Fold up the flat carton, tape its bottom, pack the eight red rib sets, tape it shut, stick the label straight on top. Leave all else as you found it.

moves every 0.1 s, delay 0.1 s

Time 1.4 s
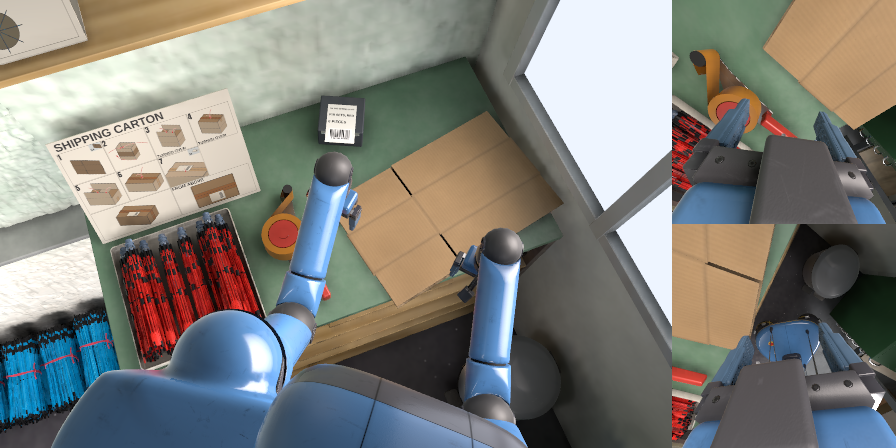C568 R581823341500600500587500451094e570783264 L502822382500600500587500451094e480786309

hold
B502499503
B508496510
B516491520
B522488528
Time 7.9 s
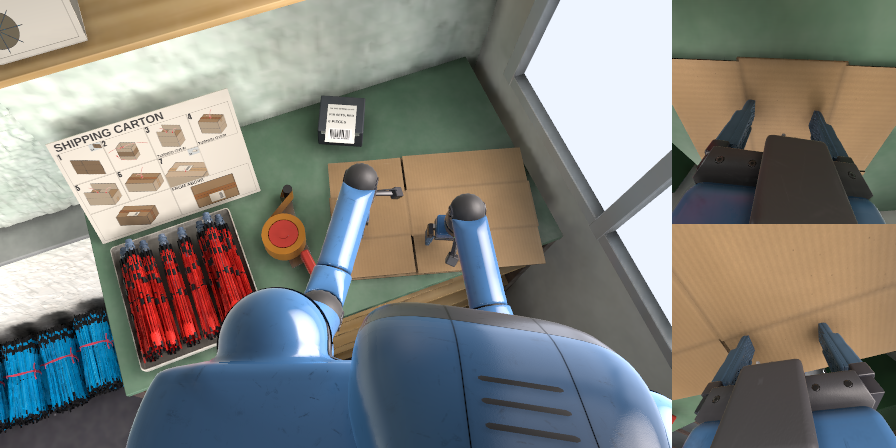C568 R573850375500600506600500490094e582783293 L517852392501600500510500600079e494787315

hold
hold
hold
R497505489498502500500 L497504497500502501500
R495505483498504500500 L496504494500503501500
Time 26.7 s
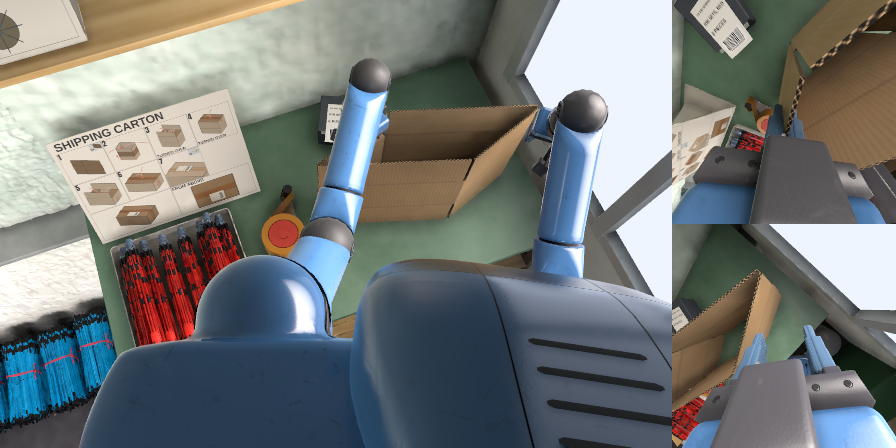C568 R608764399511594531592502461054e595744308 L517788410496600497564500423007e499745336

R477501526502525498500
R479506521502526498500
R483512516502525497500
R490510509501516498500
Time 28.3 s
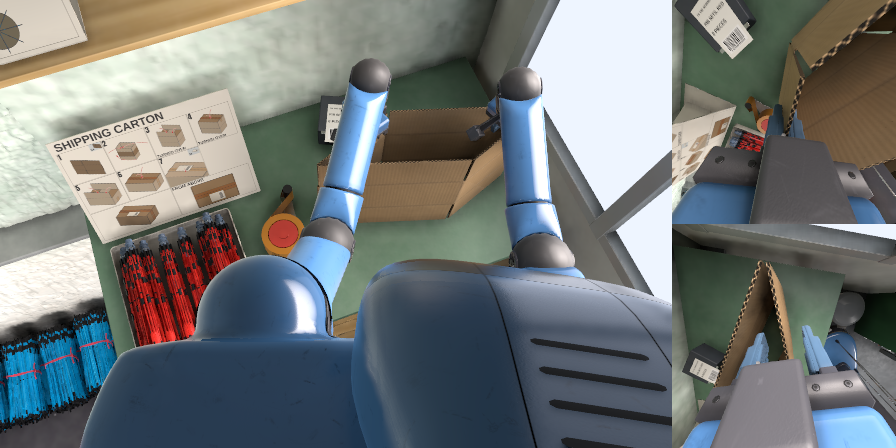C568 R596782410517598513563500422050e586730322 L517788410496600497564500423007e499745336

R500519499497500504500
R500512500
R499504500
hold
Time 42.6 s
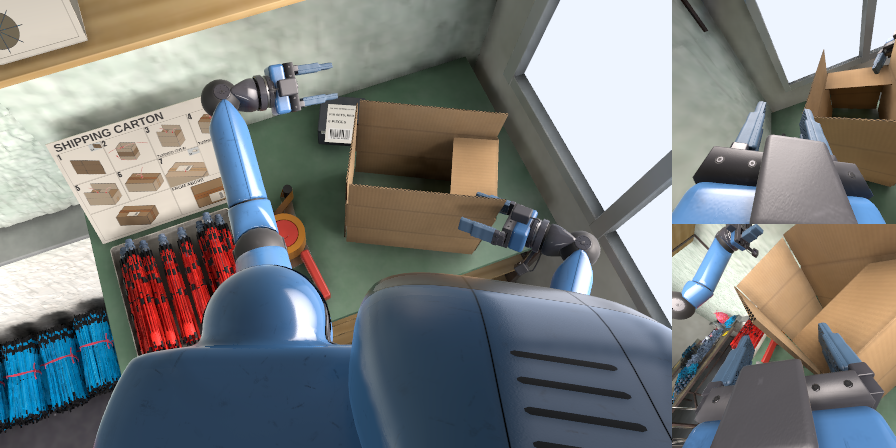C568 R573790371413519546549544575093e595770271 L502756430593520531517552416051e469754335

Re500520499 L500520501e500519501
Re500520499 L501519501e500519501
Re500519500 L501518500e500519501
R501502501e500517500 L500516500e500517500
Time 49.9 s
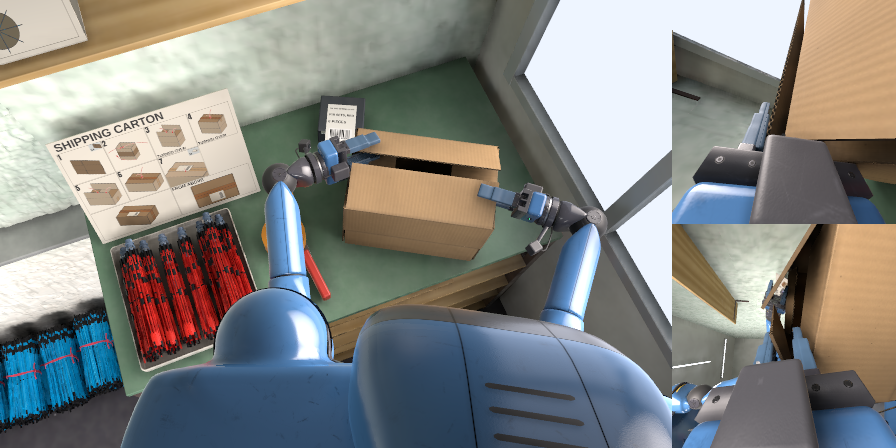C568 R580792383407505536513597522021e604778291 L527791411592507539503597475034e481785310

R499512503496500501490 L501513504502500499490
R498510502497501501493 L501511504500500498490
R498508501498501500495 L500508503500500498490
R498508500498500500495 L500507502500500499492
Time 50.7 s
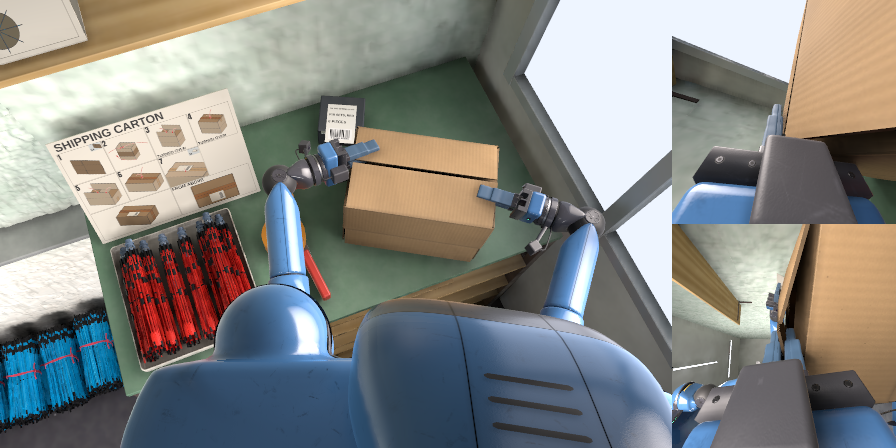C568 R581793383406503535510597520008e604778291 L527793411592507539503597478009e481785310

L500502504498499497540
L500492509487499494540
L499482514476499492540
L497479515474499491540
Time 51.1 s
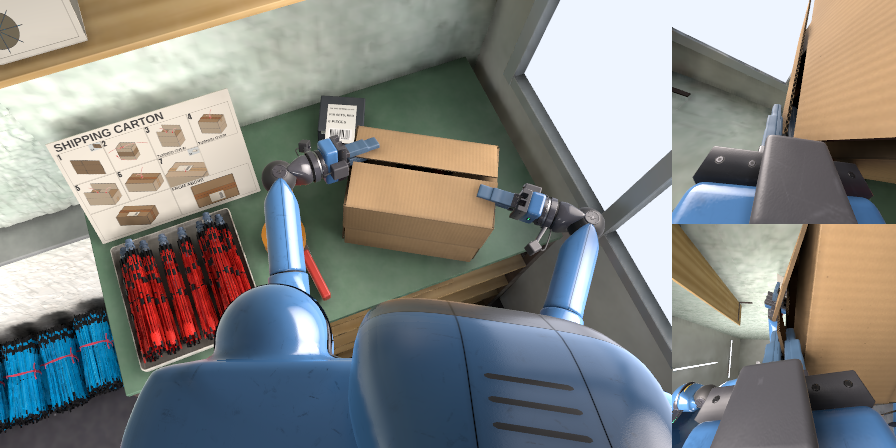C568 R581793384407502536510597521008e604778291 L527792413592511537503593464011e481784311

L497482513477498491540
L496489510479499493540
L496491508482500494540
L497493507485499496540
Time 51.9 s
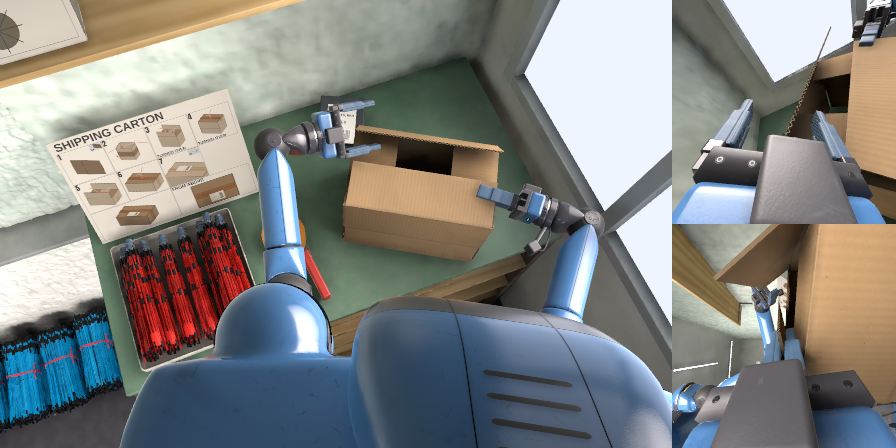C568 R581793384407502536510597520008e604778290 L526779418594518530514558420092e479780322

L505499476479504500500
L502508473478505501500
L500514474479506502500
L500518480482506502500
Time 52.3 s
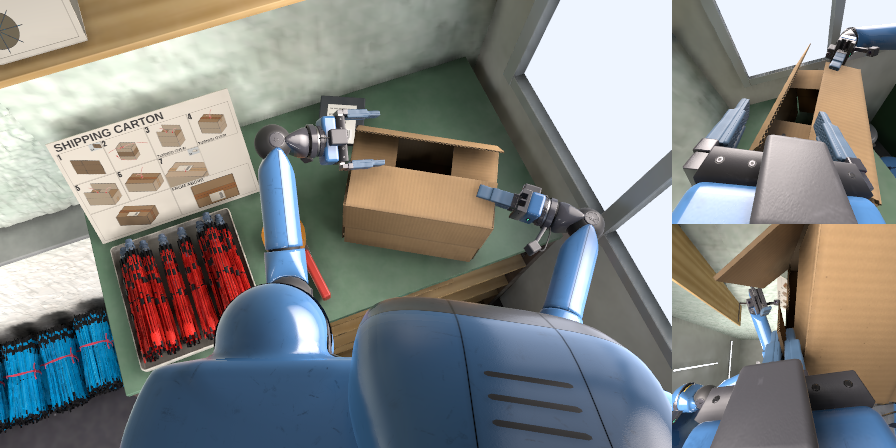C568 R581793384407502536510597520008e604778291 L527779407595527516508530405094e480781320

L500521485484506503500
L501522492484505503500
L501522498485503502500
L501516500490502502500
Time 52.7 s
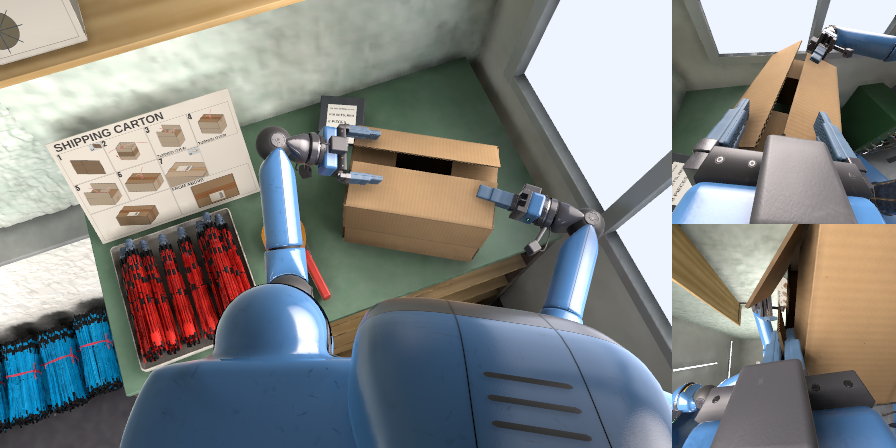C568 R581793383407502536510597521008e604778291 L527787401594533502500506400094e480780321

hold
hold
hold
R498504500498499497520 L501501502
R499501500500499496500 L501499502
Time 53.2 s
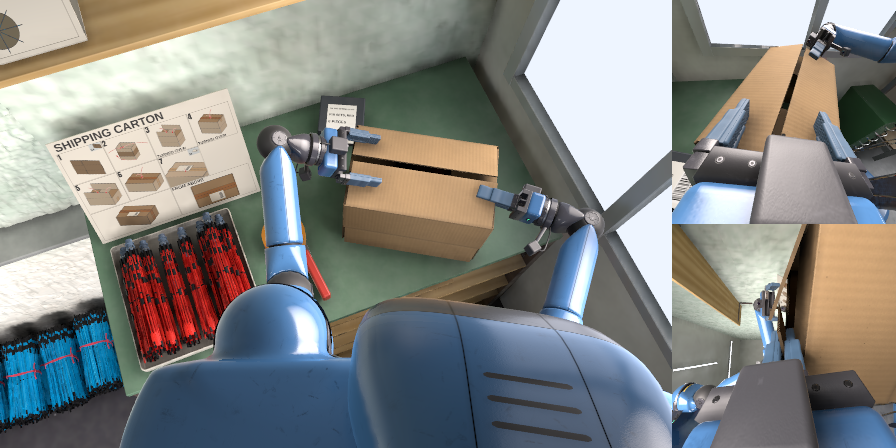C568 R581793383407502536510597521008e604778291 L527789400594534499499501400094e480779323

R499498500501498496500 L501498502
R501498500501498495500 L501498501
R512501499501500496500
R524501498501502498500 L501502502
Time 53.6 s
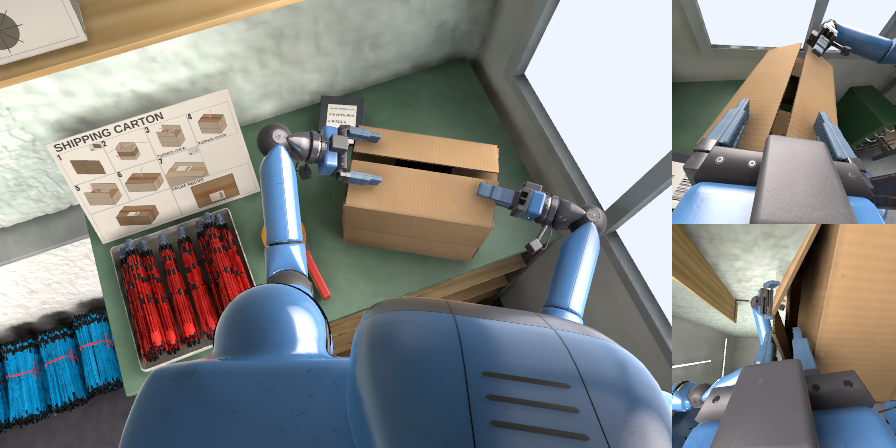C568 R580791383406506535514596524026e604779290 L527787401594534499499500400094e480779323

R535502496502508499500
R538501495502512498500
R523500496501508499500
R507500499
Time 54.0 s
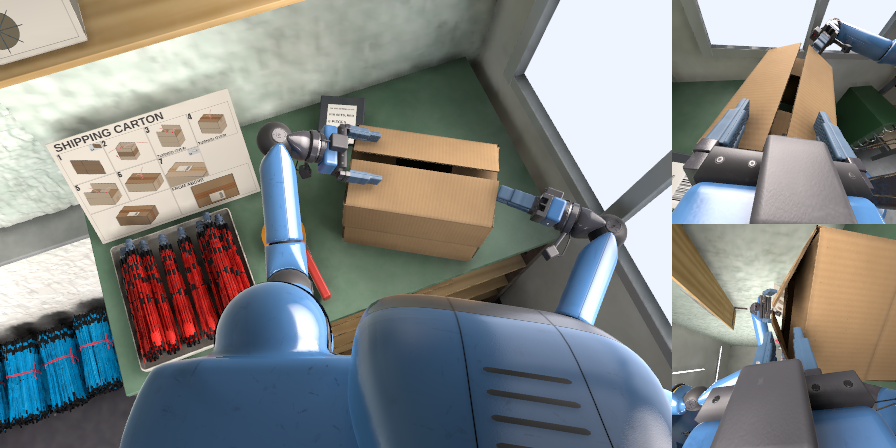C568 R593791381411507545519595524028e606780286 L527787401594534499498500400094e480779323

R500500501500501500500
hold
hold
hold
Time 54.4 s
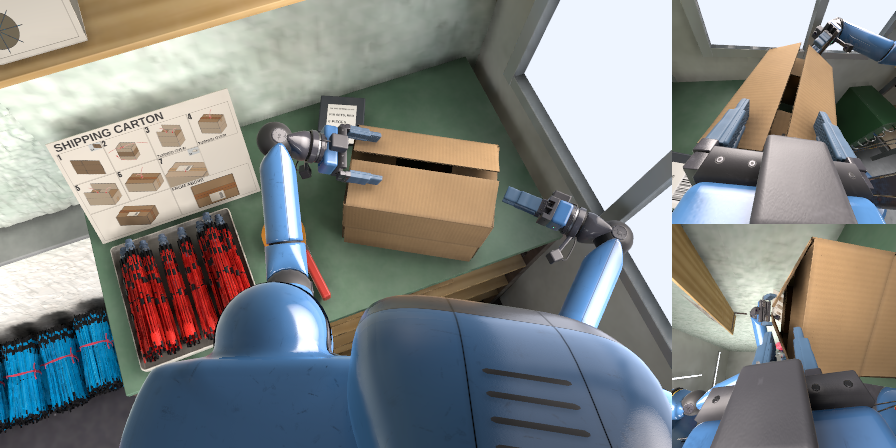C568 R595791381412507547520595524028e606781284 L527787401594534499498500400094e480779323

hold
hold
R500501501
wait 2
R500500501
hold
R500497495502503497500 L500506501
R499492484507507493500 L500513501500499500500
R497488476510511491500 L499520501
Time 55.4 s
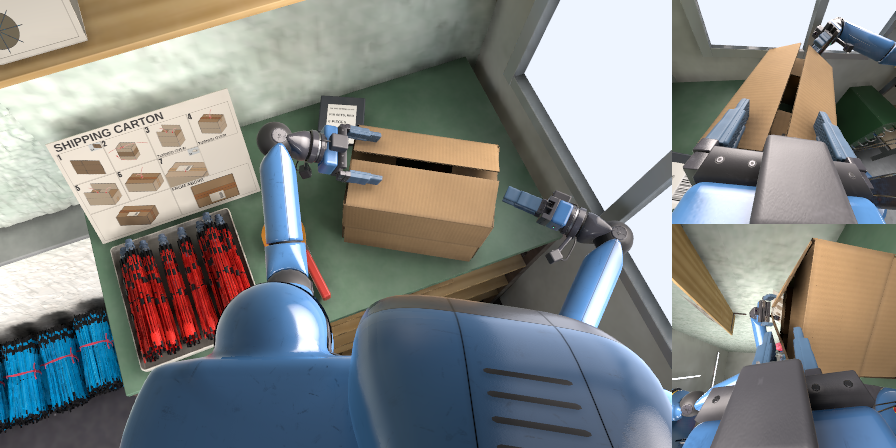C568 R595790380413508549522594525028e606781283 L527787401594534499498500400094e480779323

R496486475510512490500 L499522501
R497489481508509492500 L499519502
R499495493
hold
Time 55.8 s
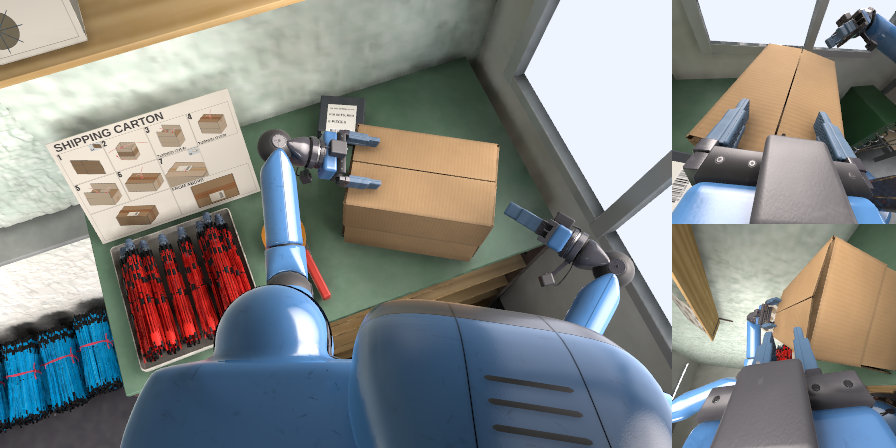C568 R593785369424512563540586532028e596787266 L527793401595532499499500400094e480779323

L501508502
hold
hold
hold
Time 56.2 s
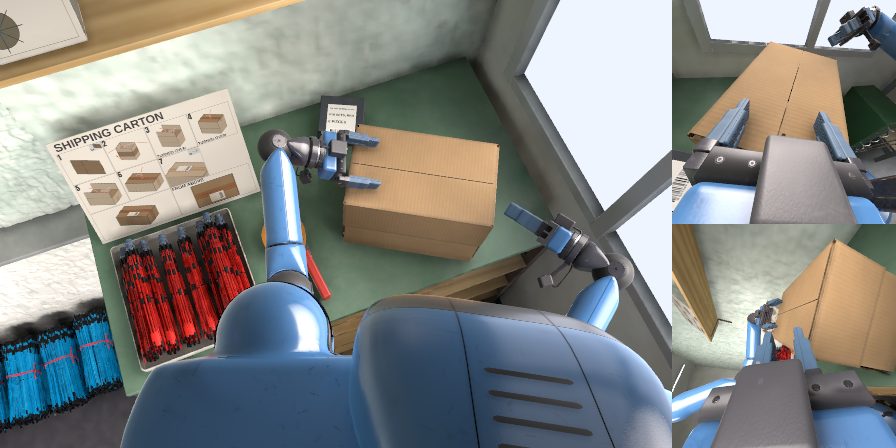C568 R594785370424511564540586533028e596788265 L527794401595533499499500400094e480779323

R499500500
hold
hold
hold
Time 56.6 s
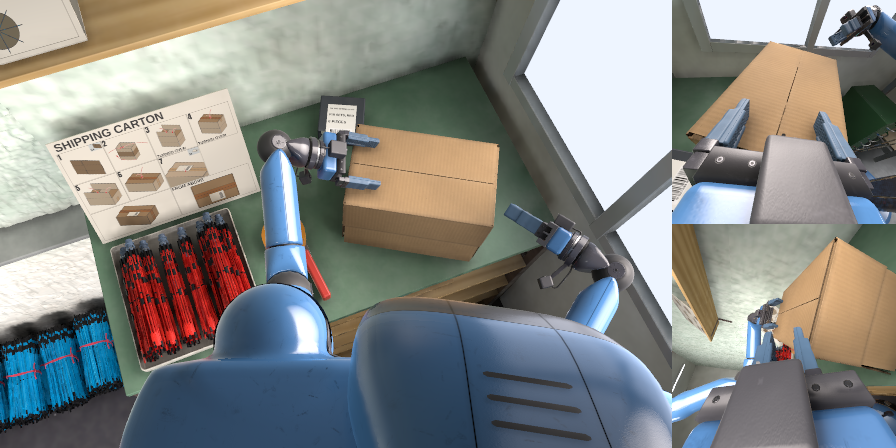C568 R593784369424511564540586533028e596788265 L527794401594533499499500400094e480779323

R493500489507495490522 L500506501
R486500476514490481500
R484502474516488478500
R483505477515487478500
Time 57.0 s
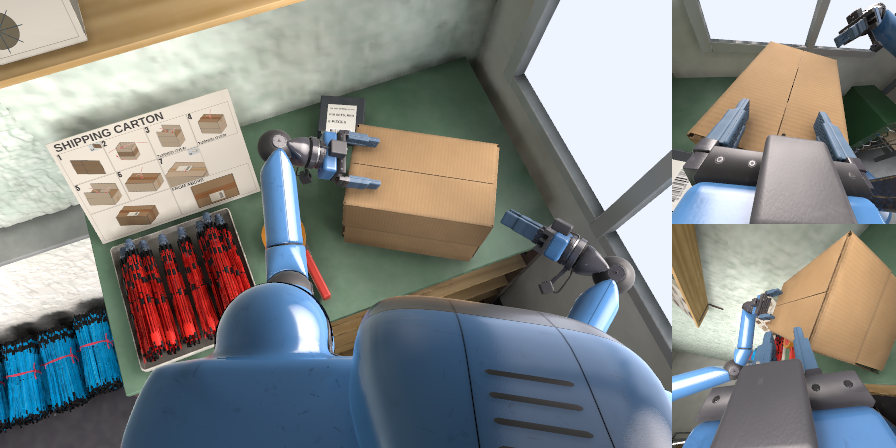C568 R590784364421516559549575545028e595788263 L527794401594533499499500400094e480779323

R482507482515487478500
R481509486515486478500
R481511489514485478500
R481513491514485479500
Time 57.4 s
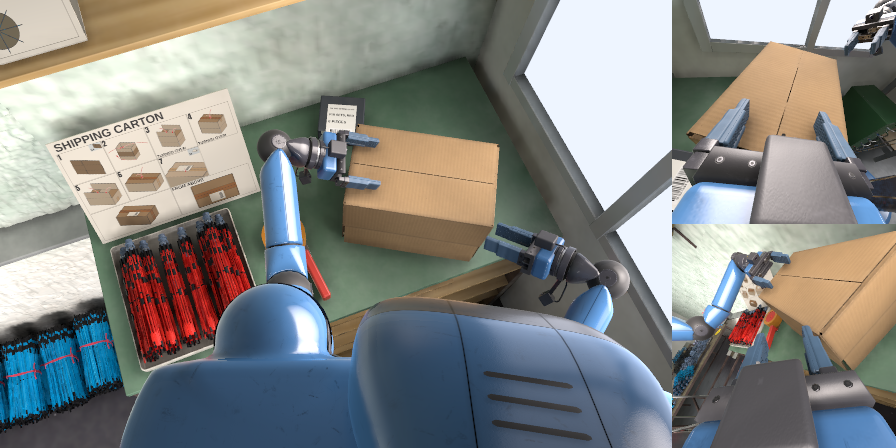C568 R582787355419532549558542570050e592789259 L527794401594533499499500400094e480779323

R480513494514485479500
R480514496514485479500
R481515498514484480500
R482517499514483480500
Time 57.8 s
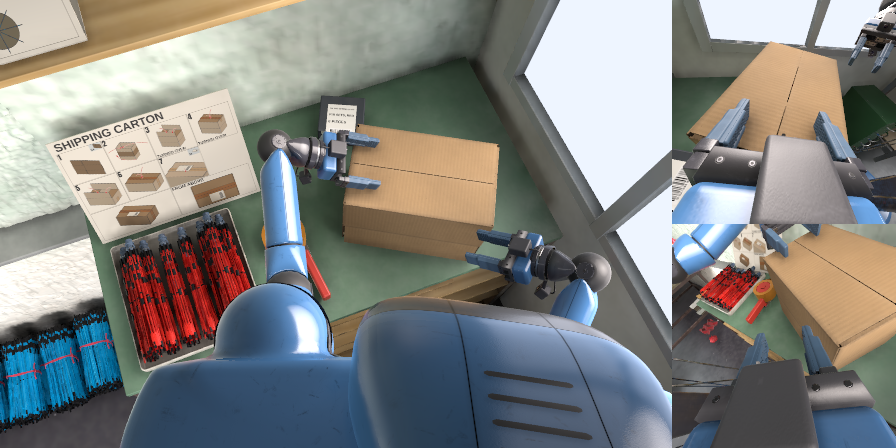C568 R573793351422549539548506588050e590789259 L527794401594533499499500400094e480779323

R482517500514483480500
R482517501514483480500
R483517502513483480500
R484516503513482481500
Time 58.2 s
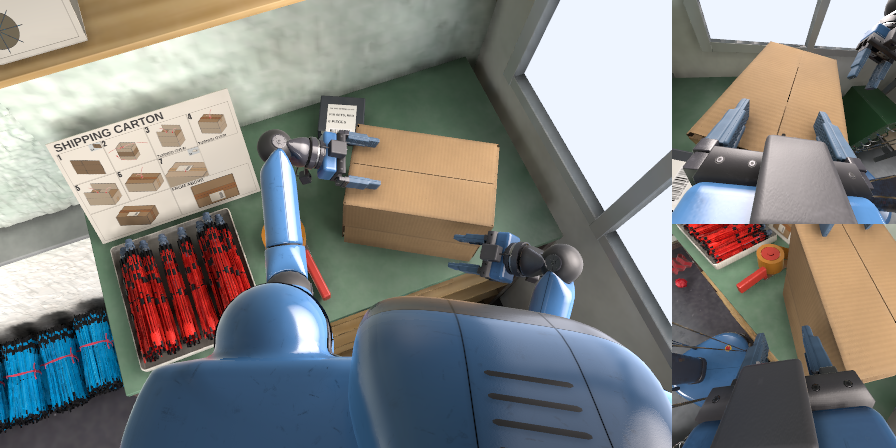C568 R565801351431565532520475595050e589789259 L527794401594533499499500400094e480779323

R485516503513482481500
R485517503513482481500
R486517504513481481500
R487516504512480481500
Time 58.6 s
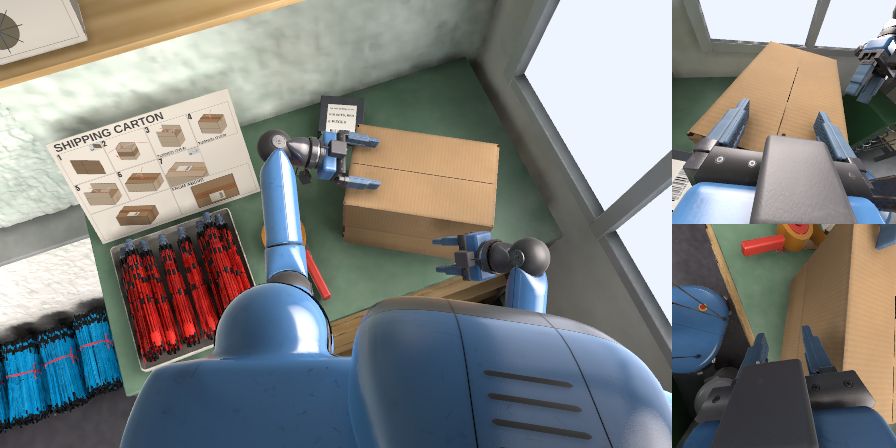C568 R558808352444578528483455588050e588789260 L527794401594533499499500400094e480779323

R488515504512480482500
R488514504512481482500
R489514505511481481500
R490513505511480481500
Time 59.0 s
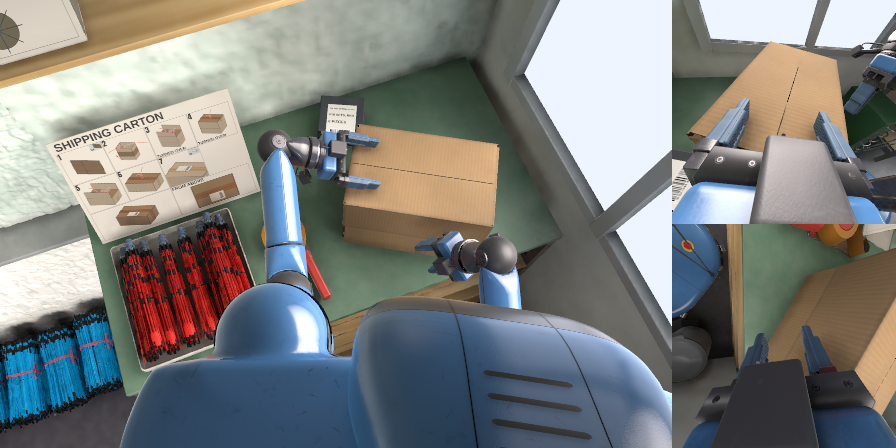C568 R552815353460587529444452567050e586789261 L527794401594533499499500400094e480779323

R490513506511479482500
R491513506510479482500
R491511506510480481500
R492511506510480481500
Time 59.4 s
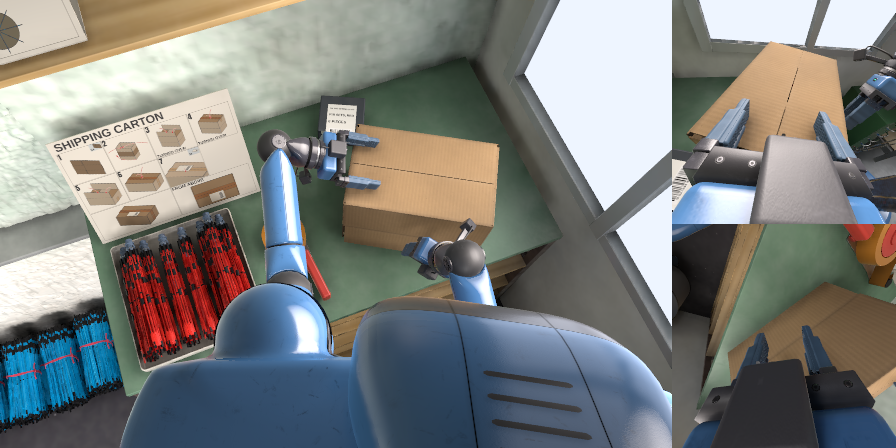C568 R548821356476591533414464537050e584788263 L527794401594533499499500400094e480779323

R492511507509479482500
R491510508508479482500
R491509509508479481500
R491508509508480482500
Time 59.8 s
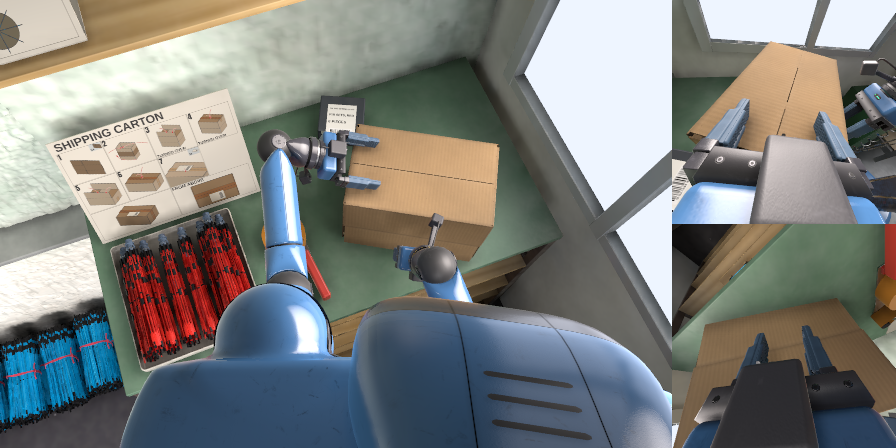C568 R544825358491591541401489503050e582788263 L527794401594533499499500400094e480779323

R494505506505488489500
hold
hold
R501501500
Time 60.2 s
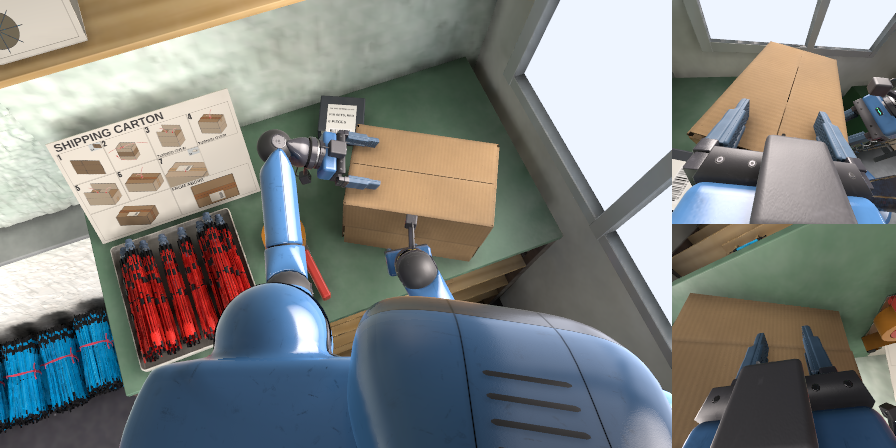C568 R542827361499588547402508484050e580788264 L527794401594533499499500400094e480779323

hold
hold
R500501501
R500501502
hold
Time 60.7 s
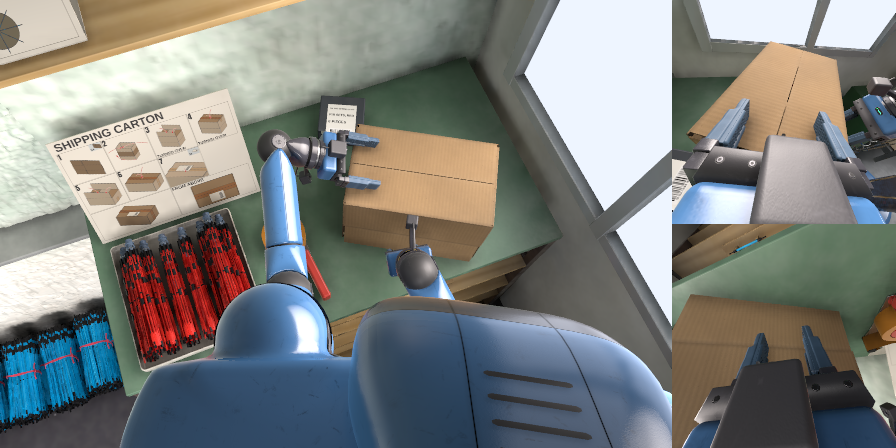C568 R542828360499588547402507484050e580788264 L527794401594533499499500400094e480779323

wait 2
R500501501 L502506501 B500500501
L505506501 B499501503
L509506501500501502500 B499503505
L512506500 B499504507
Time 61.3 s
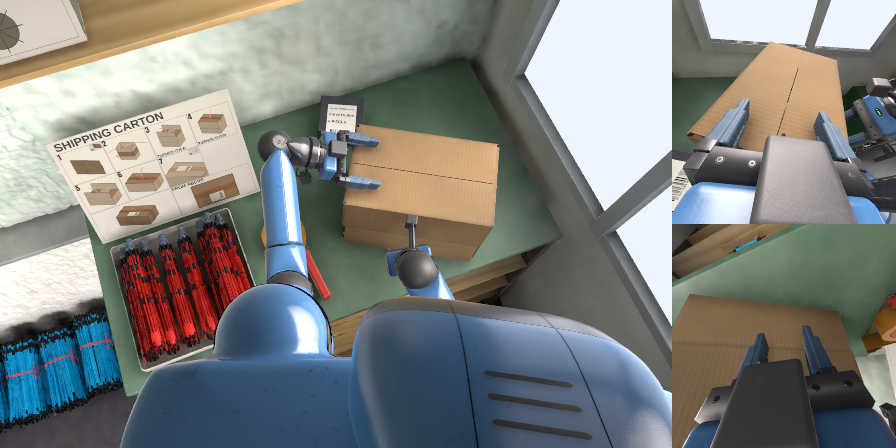C568 R541828361498588547402507484050e580788264 L527794401594533500500500400094e479779322

L515506500500502501500 B499505510
L519506501500503501500 B499506512
L524506501500503502500 B499507514
L527506500500503502500 B499507516
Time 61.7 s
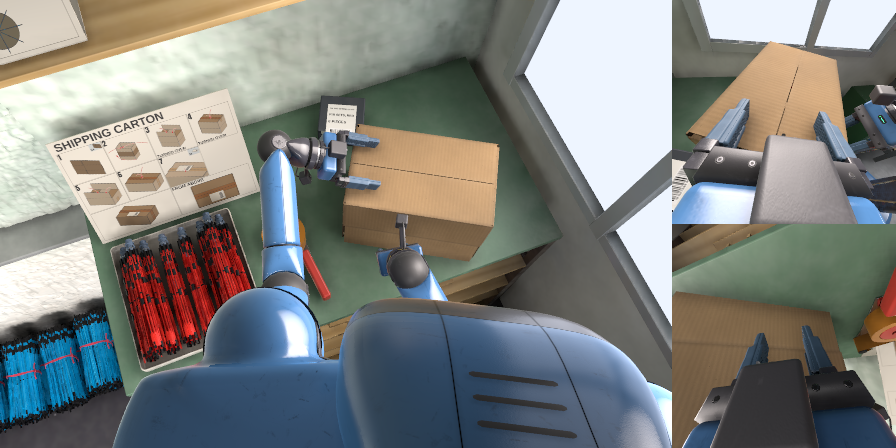C568 R536828361497588547402507481050e577788266 L527794401594533499499500400094e477779322

L529506500500503501500 B498508518
L531506499500504501500 B498509520
L533506499500504502500 B498510521
L535506500500504502500 B498511522
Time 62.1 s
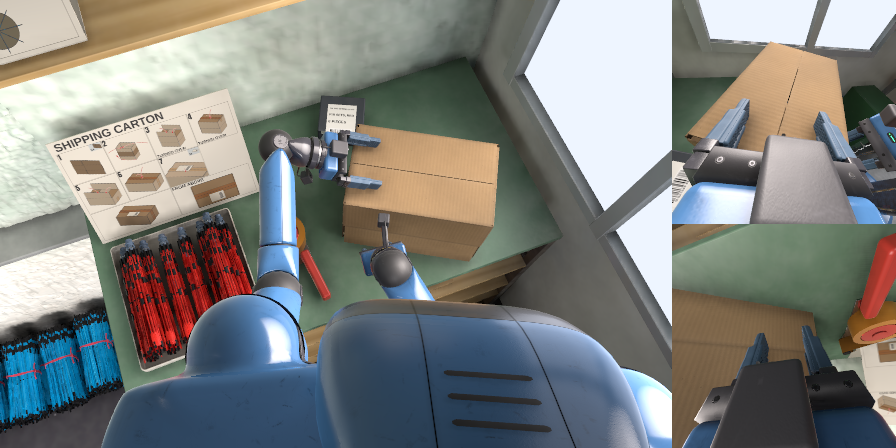C568 R526828362494588546403507475050e572788269 L527794401594533499499500400094e474778322

L536506500500504501500 B498511522
L536506500500505501500 B498511522
L537506499500505501500 B497511523
L536506499500504502500 B497510522
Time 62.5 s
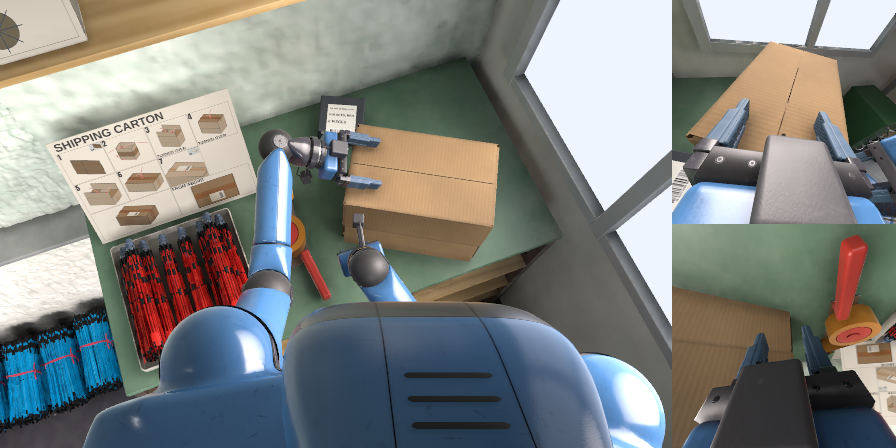C568 R513828362491588546405507469050e566788272 L527794401594533499499500400094e469775322

L535506499500504502500 B498510522
L534506499500504501500 B498510521
L532506500500504501500 B498510520
L529506500500503501500 B498509518
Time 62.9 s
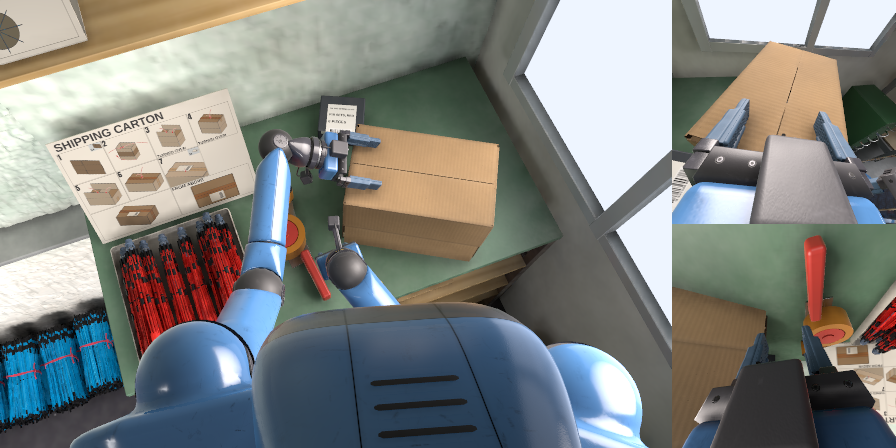C568 R500828360488588545408507462050e559788275 L527794401594533499499500400094e466773322

L527506500500503502500 B499508517
L525506500500503502500 B499507515
L522506500500503501500 B499506513
L517506500 B499505510
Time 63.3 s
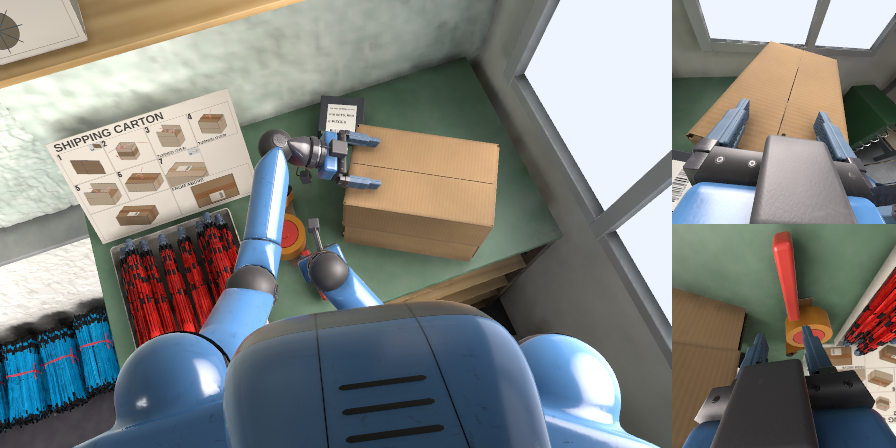C568 R490828359486588545410507457050e554788277 L527794401594533499499500400094e463770323

L513506500500501502500 B499504508
L509506500500501502500 B499503506
L505506500
L503506500
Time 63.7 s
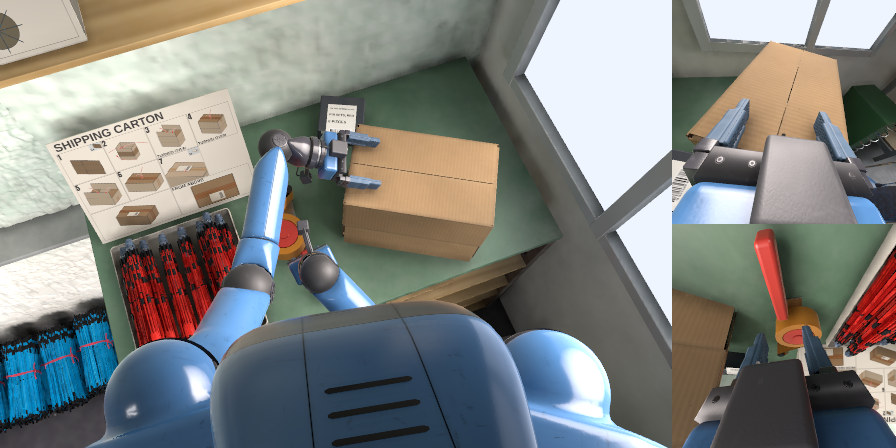C568 R486828358485588544411507455050e551788277 L527794401594533499499500400094e462768323

hold
hold
hold
hold
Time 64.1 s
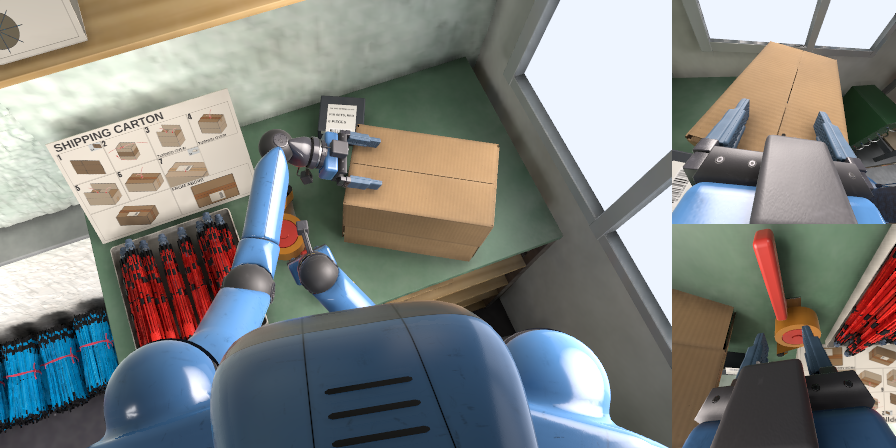C568 R486828358485588544411507455050e551788277 L528794401594533499499500400094e462768323

R501502509496502502500 L500500501500500500500
R502503515493503504500
R502501512495502503500
hold
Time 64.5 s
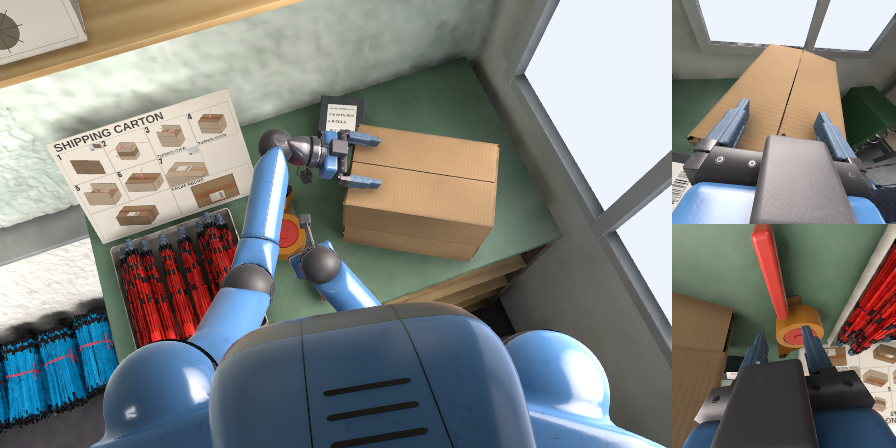C568 R486829361483590540410502457050e550787280 L527793401595532499499500400094e462768323

hold
hold
hold
R499514501
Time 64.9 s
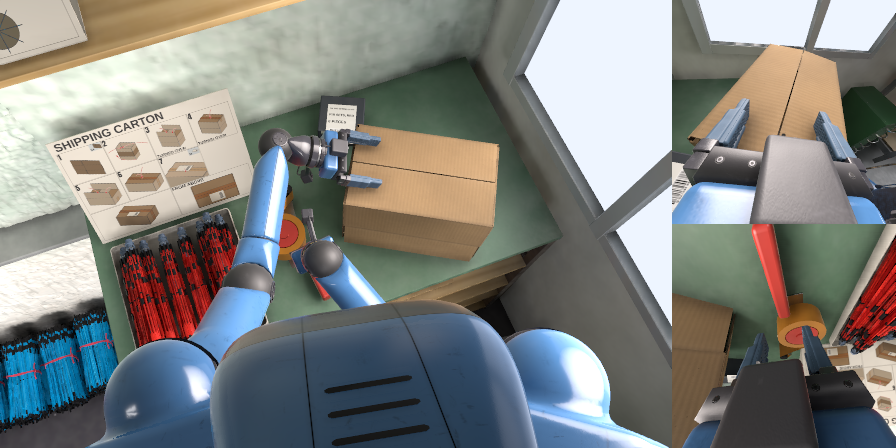C568 R486829362482591538410501457050e550787281 L528793401595532499499500400094e462768323

R499528501499499500500
R500531500
R500528500500499501500
R500525500 L500505500
